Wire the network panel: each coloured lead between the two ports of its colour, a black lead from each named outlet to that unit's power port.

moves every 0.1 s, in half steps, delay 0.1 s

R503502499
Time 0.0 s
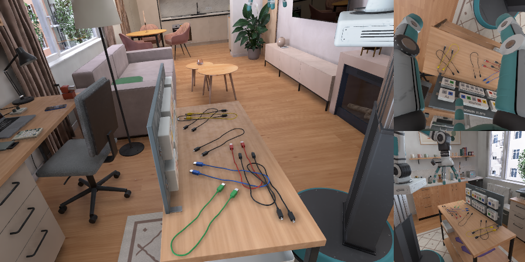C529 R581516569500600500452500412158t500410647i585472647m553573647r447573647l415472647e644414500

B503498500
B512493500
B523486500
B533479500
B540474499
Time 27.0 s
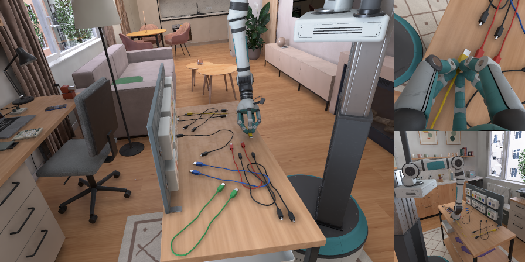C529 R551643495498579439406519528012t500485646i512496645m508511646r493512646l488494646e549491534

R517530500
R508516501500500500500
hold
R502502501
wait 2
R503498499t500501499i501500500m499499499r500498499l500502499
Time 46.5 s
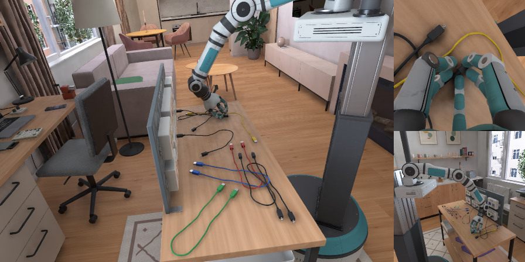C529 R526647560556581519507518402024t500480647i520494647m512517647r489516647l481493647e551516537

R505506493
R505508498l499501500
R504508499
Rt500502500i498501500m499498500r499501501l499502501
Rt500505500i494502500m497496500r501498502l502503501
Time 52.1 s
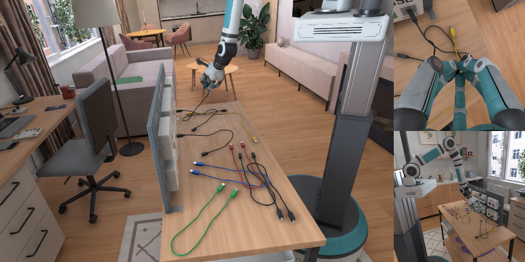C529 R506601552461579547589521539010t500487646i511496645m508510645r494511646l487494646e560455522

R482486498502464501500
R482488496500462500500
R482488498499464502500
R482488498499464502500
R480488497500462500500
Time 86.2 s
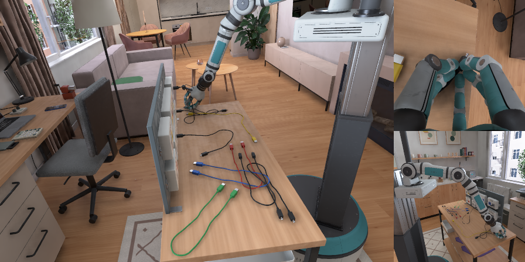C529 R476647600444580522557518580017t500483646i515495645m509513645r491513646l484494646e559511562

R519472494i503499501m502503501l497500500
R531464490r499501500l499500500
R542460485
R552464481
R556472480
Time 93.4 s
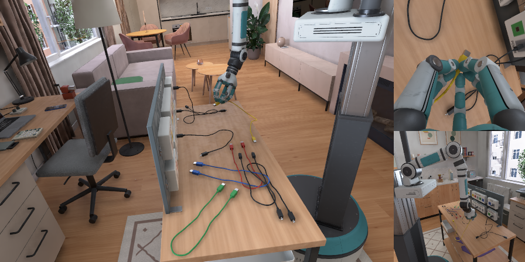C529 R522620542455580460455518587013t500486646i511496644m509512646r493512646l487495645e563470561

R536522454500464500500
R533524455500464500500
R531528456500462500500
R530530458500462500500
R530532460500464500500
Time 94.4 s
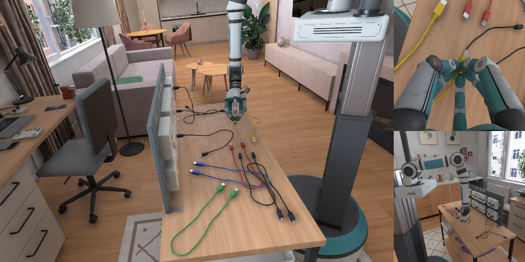C529 R538637518492580441409519537013t500486646i511496644m509512646r493512646l487495645e555486552

R515550478500482500500
R511544487500492500500
R506532494
R503518499
R502506501
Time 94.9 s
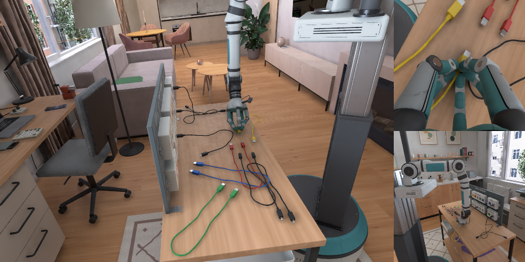C529 R540648514499580440405519526013t500486646i511496644m509512646r493512646l487495645e552497548

hold
hold
R503498499
R503498497t500501500i502500501m499499499r500498500l500501500
R501496496t500497500i506498502m501502500r497502500l497500501
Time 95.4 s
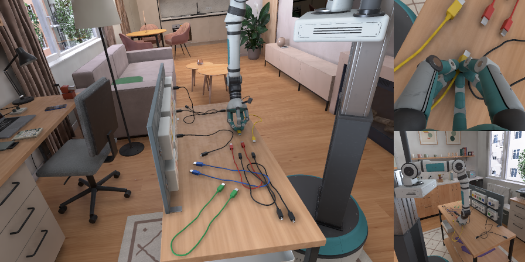C529 R540647514499580440405519527013t500486646i511496644m509512646r493512646l487495645e552497548

R503492499t500494500i508497502m503505500r495504500l494499501
R504484508i507498502m503505501r495504501l494499501
R501474520
R501464532
R504460542r500501500
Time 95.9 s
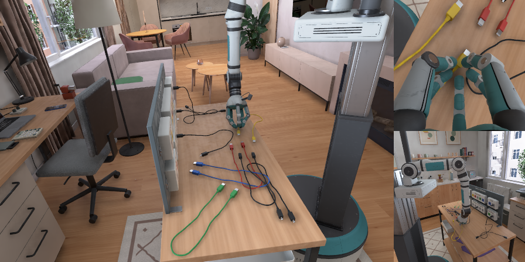C529 R540643516499580440406519527024t500480646i519494647m512516647r488516647l481493647e553494549

R504464555
R502472558
R503486539
hold
hold
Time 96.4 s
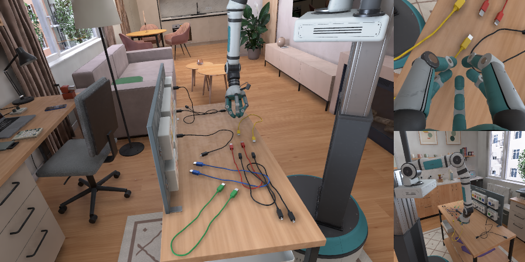C529 R541635528499580440405519527025t500480646i519494647m512517647r488517647l480493647e557486558

hold
hold
R502500501
R504490506500506500500
R512474513499516502500
R508466524499530502500
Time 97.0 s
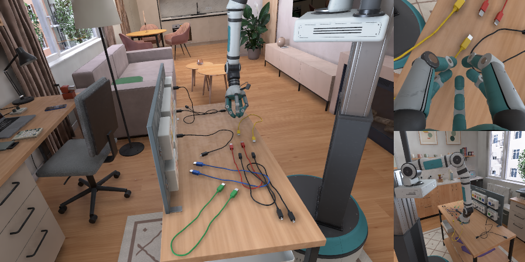C529 R541634528498580440406519528025t500480646i519494647m512517647r488517647l480493647e558485559

R497470533500546500500
R484476539500554500500
R474482542499556502500
R467486545499556502500
R460488547500556500500
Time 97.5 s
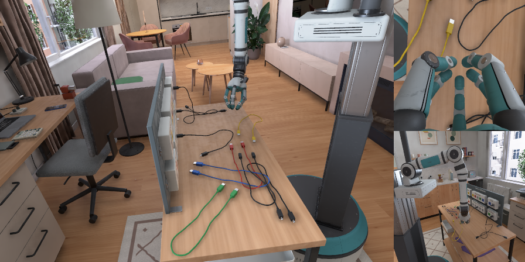C529 R538627537473580446426519564025t500480646i519494647m512517647r488517647l480493647e564477566

R457490548500558500500
R454494549501558503500
R452496551501556503500
R449496552502556501500
R447496553502558501500
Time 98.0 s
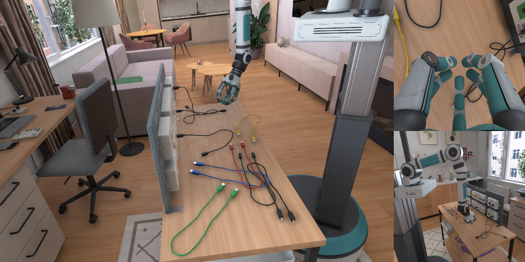C529 R524624551449580468469518593025t500480646i519494647m512517647r488517647l480493647e565474566

R447500551499558502500
R445502550499556502500
R445504550502556501500
R444506550502558501500
R444508548502558501500
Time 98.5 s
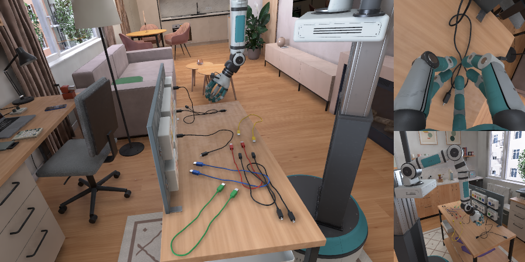C529 R509624567440580498521518596025t500480646i519494647m512517647r488517647l480493647e561475560

R444510548502556501500
R449512545502554501500
R453512541501550503500
R460514534501546503500
R464516529502542501500
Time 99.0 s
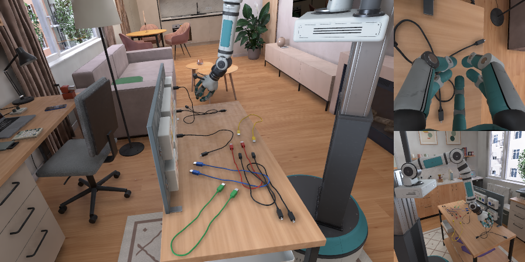C529 R494627580446579529566518573025t500480646i519494647m512517647r488517647l480493647e556480552

R467520526500540500500
R472522524500540500500
R475524521500540500500
R481530518500534500500
R486540514500524500500
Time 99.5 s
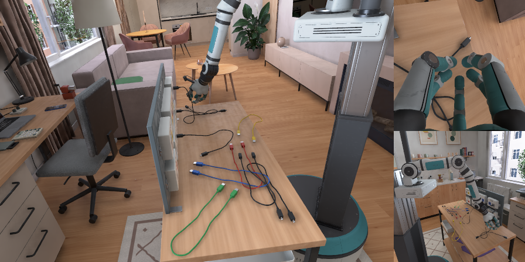C529 R485632588461579547588518543025t500480646i519494647m512517647r488517647l480493647e552491546

R492536510502514501500
R498518506
hold
R504500501499500502500
hold
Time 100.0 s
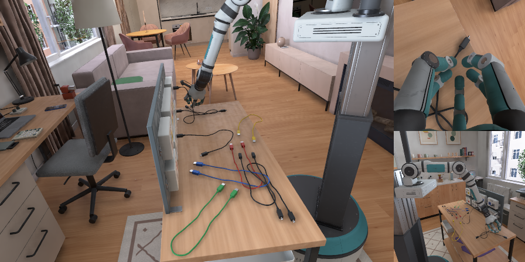C529 R483638590467579552593518533025t500480646i519494647m512517647r488517647l480493647e551500545

hold
R493508514500502500500
R481514529498506499500
R474522537498510499500
R471526538499510502500
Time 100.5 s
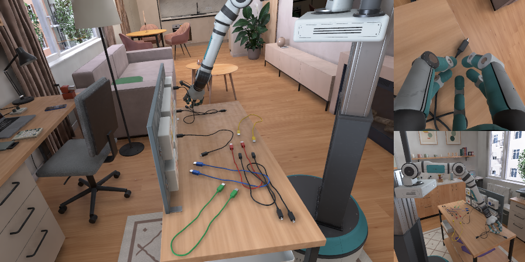C529 R481640593468579552594518530025t500480646i519494647m512517647r488517647l480493647e552504546

R478530530499508502500
R485528524500506500500
R492522516500504500500
R496518511
hold
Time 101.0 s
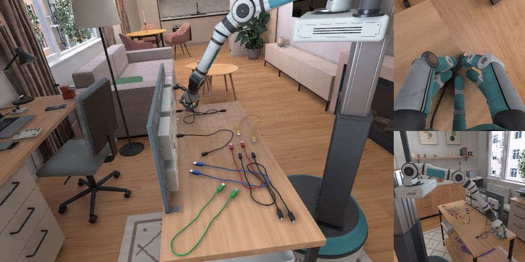C529 R475647601472579554595518523025t500480646i519494647m512517647r488517647l480493647e554519548

Rl499500501
R502506501r498501501
Rt500501500i498501500m499498500r499500501l499501501
Rt500504501i495501500m497495500r501497501l502502501
Rl503502501
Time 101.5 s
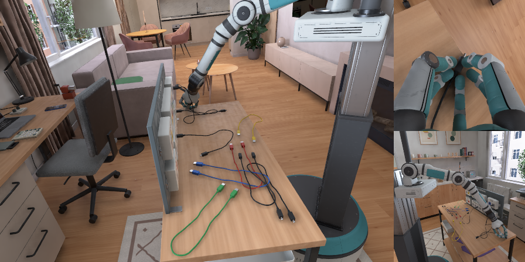C529 R475648601471579554595519523024t500480646i519494647m512517647r490516646l483494646e555520548

Rt500505500r501497501
Rt500503498i495502497m497496497r501497498l502502498
Rt500504498i494502497m496495497r502496498l504502498
Rt500501500i499501500m499499500r498500500l499501500
Ri500500501m500499500r499499500l500502500
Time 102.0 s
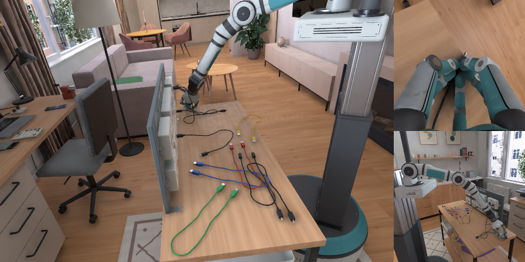C529 R475648602471579554595519523011t500486645i512496645m508510645r493512645l487494645e555521548

R502498501t500501499i498501499m499498499r501497499l502502499
R502496501t500502499i497501498m498497498r501496499l503502499
R502492501
R504490501
R504486501
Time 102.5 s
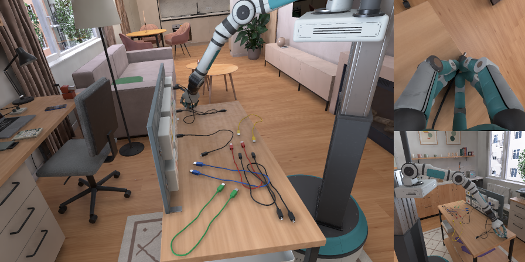C529 R475647602471579554595519523010t500487646i511496645m507510645r493512646l487494646e554520548

R502482501i498501499l503503498
R502476501
R504472499
R502468501
R502480501
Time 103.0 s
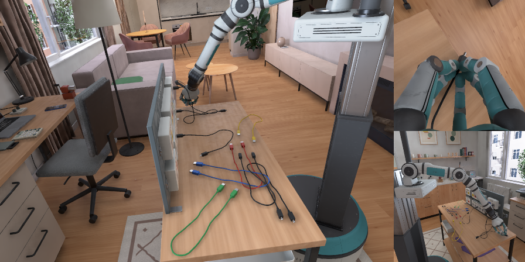C529 R475642602471579554595519523010t500487646i511496645m507510645r493512646l488494646e553513549

hold
hold
hold
R517484494
R536468483
R552456474502496501500
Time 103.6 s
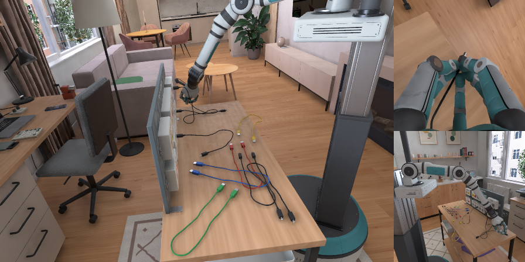C529 R476638601471579554595519523010t500487646i511496645m507510645r493512646l488494646e553508549

R564454466502490501500
R570452455499484502500
R576456444499480502500
R577464434500478500500
R573472427502476501500
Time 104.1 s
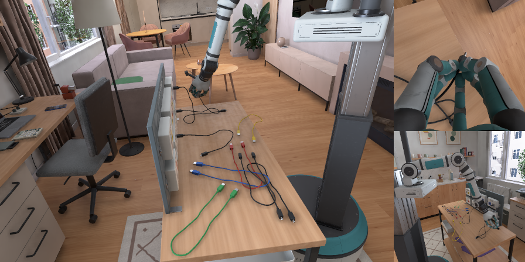C529 R492625590464578551592520534010t500487646i511496645m507510645r493512646l488494646e553483547

R567480420501472503500
R560486416501472503500
R552492410502470501500
R544498408500470500500
R533502403499468502500
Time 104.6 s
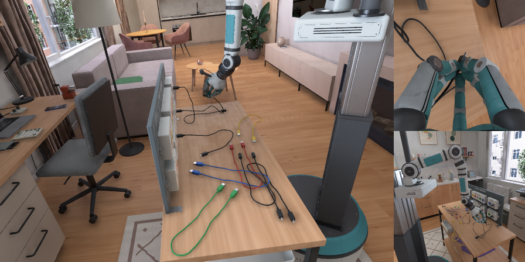C529 R509619567451577541580520557010t500487646i511496645m507510645r493512646l488494646e555471538

R524506400501466503500
R509510399501466503500
R496512399501466503500
R485514401499468502500
R471516404499468502500
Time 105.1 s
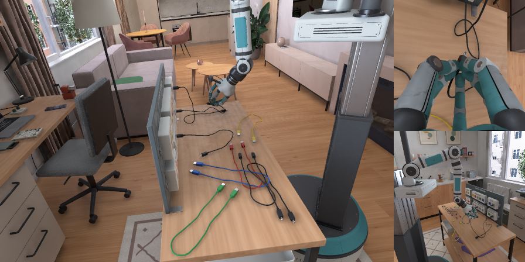C529 R512621539440576525558521579010t500487646i511496645m507510645r493512646l488495646e553472523

R456518411501468503500
R445518418501468503500
R435516427499470502500
R424514438499474502500
R425512456499480502500
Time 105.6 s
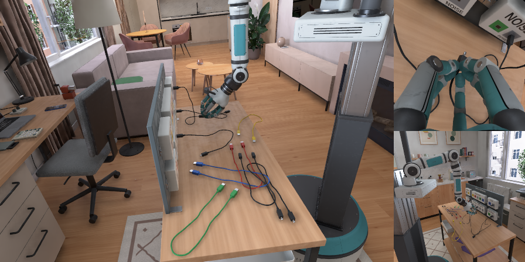C529 R498625514434575507532520593010t500487646i511496645m507510645r493512646l488495646e551478512

R429508468499484502500
R441504481
R455502490
R478500496
R496500501
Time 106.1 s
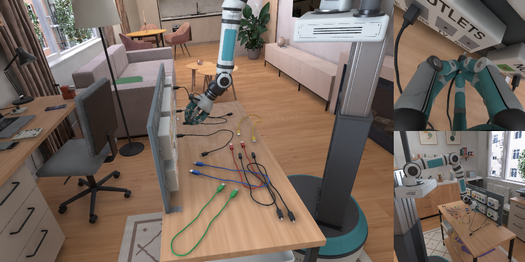C529 R480627506433574499521521596010t500487646i511496645m507510645r493512646l488495646e550484510

hold
hold
hold
R493502502501498498500
R485502501499498496500
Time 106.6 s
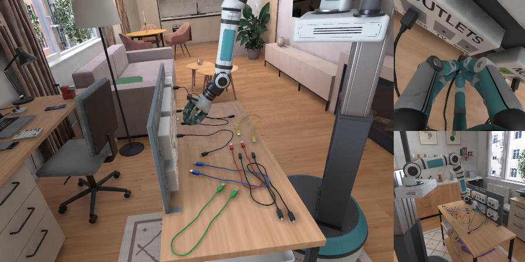C529 R479627506433574499521521596010t500487646i511496645m507510645r493512646l488495646e550484511

R487504502
R491506501501500498500
R496506501
R496504499
R496504499
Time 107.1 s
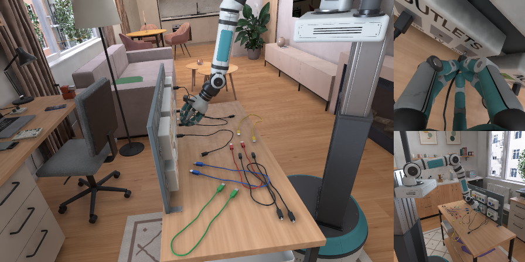C529 R476628506435576498521520596010t500487646i511496645m507510645r493512646l488495646e550486511

R494502500
hold
R497500501
hold
hold
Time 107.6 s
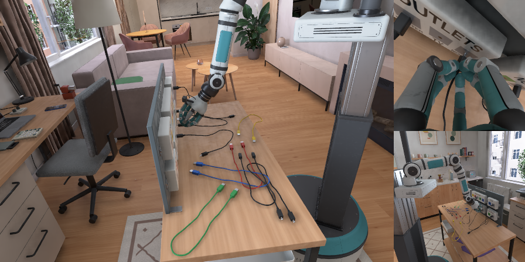C529 R475629506435576498521520596010t500487646i511496645m507510645r492512646l487495646e550487511

R500500500499498515500
R502498501497498525500
R504498501498498529500
R504498501499496532500
R502500501497496531500
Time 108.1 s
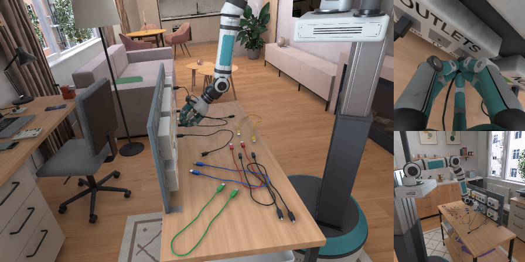C529 R474629506427568497517523596010t500487646i511496645m507510645r492512646l487495646e549490511

R501498503498498529500
R501498503498498529500
R499498502498498529500
R496500501499498519500
R491500501
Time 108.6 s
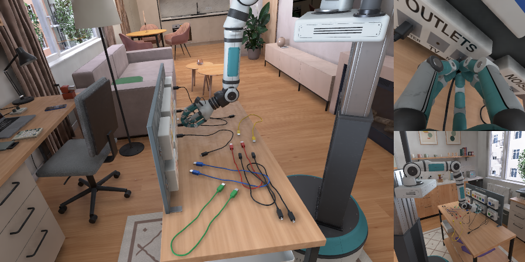C529 R475628506410544494507528596010t500487646i511496645m507510645r493512646l487495646e549501512

R487496500
R485496499
R483496500
R483496500
R483496500
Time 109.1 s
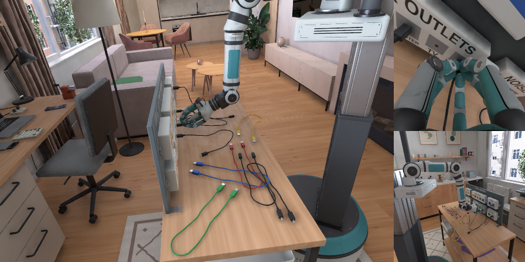C529 R474628506409542493506528596010t500487646i511496645m507509645r492512646l487495646e549502512

R478494501
hold
hold
R485496501
R489496500
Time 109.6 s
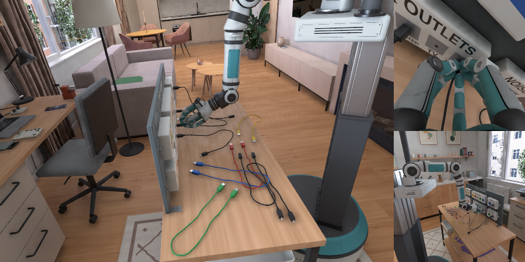C529 R474628506410543493506527596010t500487646i511496645m506509645r491512646l486495646e549502512

R495498502
R499498502
R504500501
R508500503l504502498
R508496503t500499500i501500500m501500500r501498499l501501499
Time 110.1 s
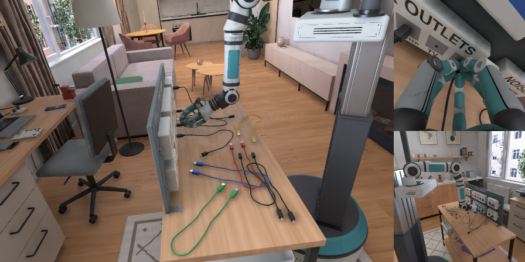C529 R474627506409541493506528596010t500487646i511496645m506509645r492512646l487495646e549502512

R508494503t500495500i505498501m503504501r498502500l496500500
R508494503t500493501i508498501m505507501r496506501l493498501
R508492501t500494501i508498501
R511486500m503504501
R516480502
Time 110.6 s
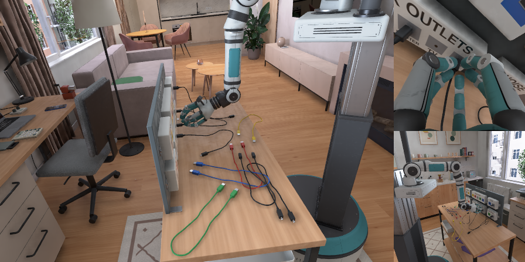C529 R476625506409541493506528596022t500480646i518494646m511515646r489515646l482494646e549500512

R528474504
R541470504
R554472505499500502500
R558476504
R552482504
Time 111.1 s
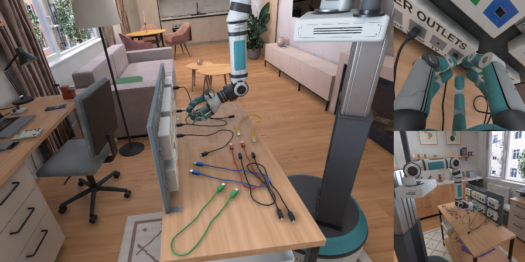C529 R486618507409541493506528596024t500480647i520494646m512516646r488516647l481493646e549493512

R544488503
R525494503
R510500502
hold
hold
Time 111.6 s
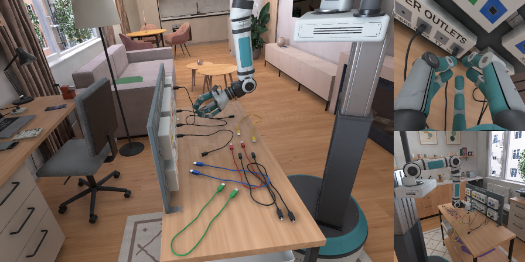C529 R493616507409541493505528596024t500480647i520494646m512516646r488516647l481493646e549489512

R518486504498510499500
R535472510494522498500
R539472516491536497500
R533482521487548495500
R530490522486554493500
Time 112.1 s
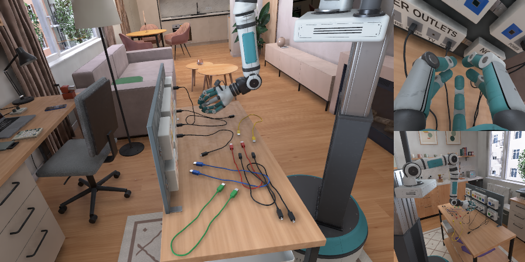C529 R499611510410543509525533591024t500480647i520494646m512516646r488516647l481493646e551484505

R531496526486554493500
R530500530485556495500
R527504531485556495500
R523508530486556493500
R525510530486556493500
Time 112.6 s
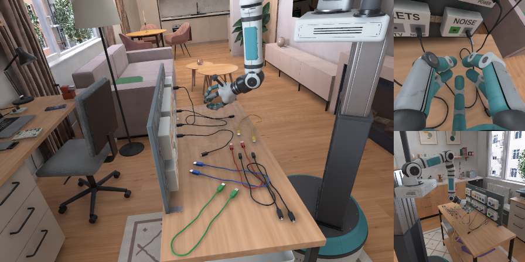C529 R506610518424551541563541566024t500480647i520494646m512516646r488516647l481493646e556478493

R523512532486556493500
R522514533486554493500
R521516535486554493500
R519518535486556493500
R519520535486556493500
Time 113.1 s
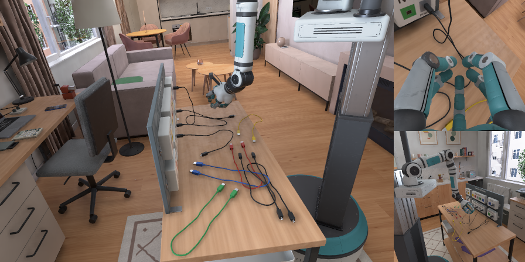C529 R513614528460563566590541515024t500480647i520494646m512516646r488516647l481493646e557476493

R519520535485554495500
R519522535485554495500
R519524535486554493500
R519528535486554493500
R517530534486554493500
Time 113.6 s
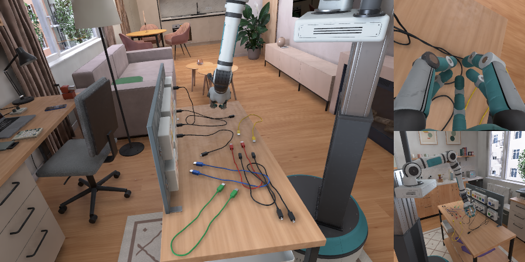C529 R519620536496573568588535468024t500480647i520494646m512516646r488516647l481493646e553479502

R516532533486554493500
R516536531485554495500
R515542529485554495500
R512546526485552495500
R508550518489536496500
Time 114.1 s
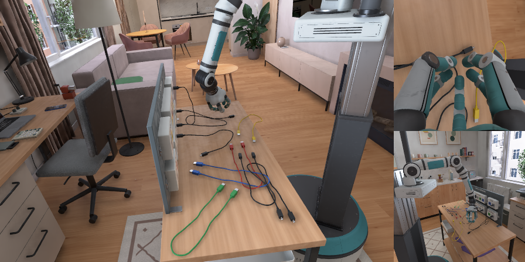C529 R524631545535581547558521421024t500480647i520494646m512516646r488516647l481493646e549489516

R507546511494520498500
R507528505
R504510501
hold
R502500501500500500500
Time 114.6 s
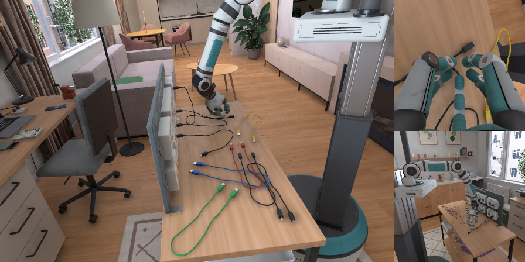C529 R525639547542582539547517413024t500480647i520494646m512516646r488516647l481493646e548499522

hold
R503502503
R512506513500506500500
R523512523500512500500
R531520531500516500500
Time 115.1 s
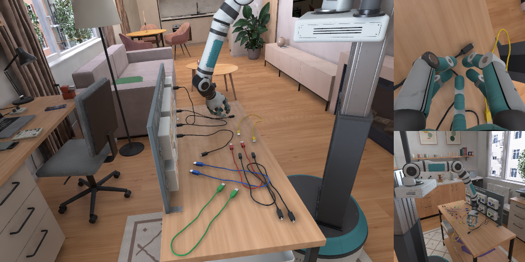C529 R526639549543582538544517412024t500480647i520494646m512516646r488516647l481493646e548499523

R533524531500516500500
R527526525502514501500
R519526518502510501500
R513522511
R511516506
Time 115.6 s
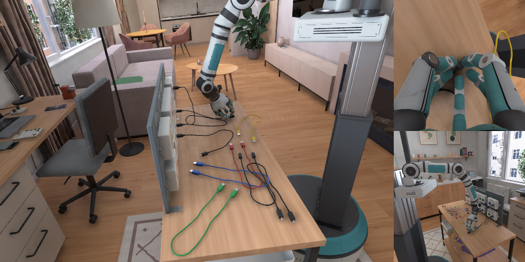C529 R533646555548582533533518407024t500480647i520494646m512516646r488516647l481493646e549504530

R509510499499500502500
R508504495
R509502493
R508502495
R505504498
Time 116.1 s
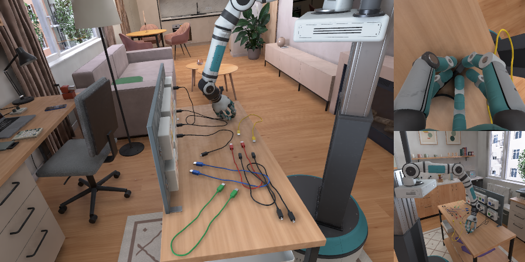C529 R535647554547582532532518407024t500480647i520494646m512516646r489516646l481493646e549505530

R504508499
hold
Rr498502501l498501501
Rt500502500i499500500m499499500r499500501l499502501
Rt500505500i496501500m497496500r501497501l502503501
Rt500505500
